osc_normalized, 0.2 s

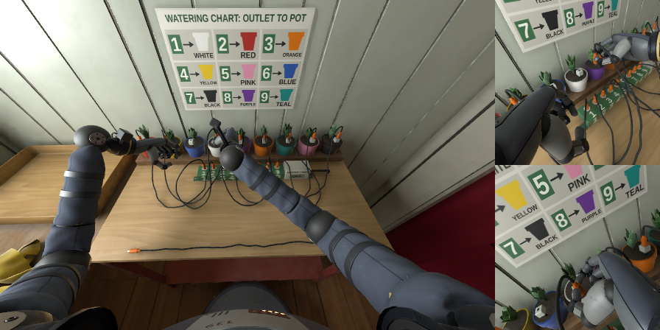R 644 123 183, 53 71 -47, 81 -59 1, 2, tips 18 34 106, 19 57 108, 6 45 62, -10 43 56, -22 42 51. L 532 261 157, -14 -46 -88, -95 33 -2, 10, tips 18 -29 106, 18 -65 108, 7 -43 74, -10 -40 66, -21 -39 59. Base. Head 0 48. Camera 129 0 592, 67 0 -74, 0 -100 0

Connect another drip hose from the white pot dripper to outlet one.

[0.123, 0.013, -0.041, 0.000, 0.000, 0.000, 1.00, 0.000, 0.007, -0.003, 0.000, -0.006, -0.003, 0.000, 0.000, 0.000, 0.000, 0.000, 0.000, 0.000, 0.000, 0.000, -0.170, 0.079, -0.003, 0.189, -0.007, 0.125, 0.79, 0.000, 0.000, 0.000, 0.000, 0.000, 0.000, 0.000, 0.000, 0.000, 0.000, 0.000, 0.000, 0.000, 0.000, 0.000, 0.000, 0.000, 0.000, 0.000, 0.000]
